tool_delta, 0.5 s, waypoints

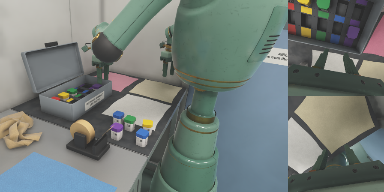R 158 325 1005, 0 100 0, 72 0 69, 49. L -164 336 879, -1 100 0, 37 0 93, 44. Base. Camera 455, 4 42 91, 100 -9 0

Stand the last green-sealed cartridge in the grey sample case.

R500500500500500500500 L347395507499499500500 B500500500
